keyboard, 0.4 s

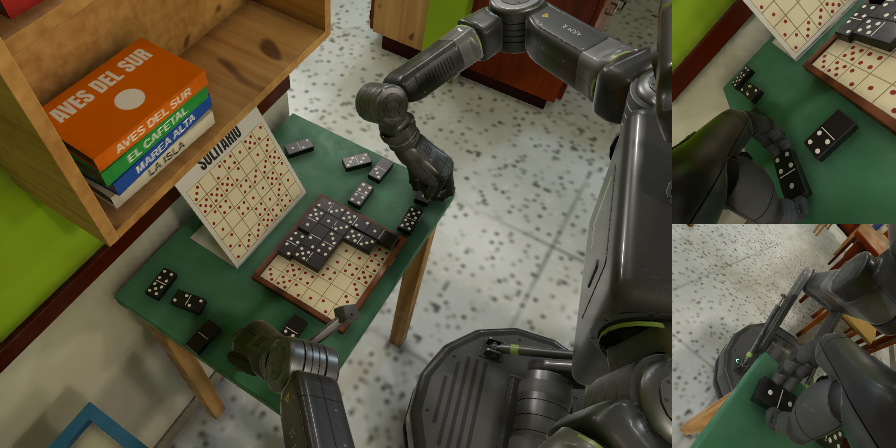R 179 858 665, 0 100 0, 90 0 -43, 23, tips 15 27 124, 24 65 126, 6 65 125, -10 40 62, -21 40 56. L -104 859 318, 1 100 0, 73 0 -69, 51, tips 15 -13 124, 24 -79 125, 7 -79 125, -10 -40 63, -21 -39 56. Base. Camera 877, 0 83 56, 100 0 0

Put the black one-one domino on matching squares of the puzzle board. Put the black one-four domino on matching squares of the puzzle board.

R> a10 r29 s9 i1 e6 j1 x15 ring 0 0 -3 little -1 0 -2 L> r27 x15 thumb 0 -1 0 index 0 1 0 middle 0 1 0 ring 0 0 -3 little 0 0 -2
